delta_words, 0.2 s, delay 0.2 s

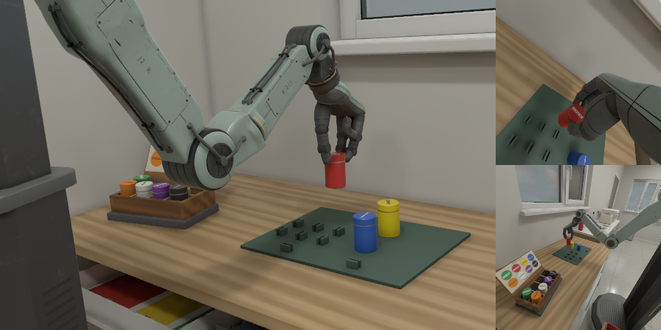R 165 296 1268, -8 99 -8, 69 12 71, 37, tips 19 27 148, 31 84 150, 8 83 150, -14 51 67. Base. Camera 1274, -2 23 97, 100 8 0

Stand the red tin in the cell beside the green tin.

R left 89 up 2 away 52 cw 7 close 15t501514497i499491498m500493498r500500500
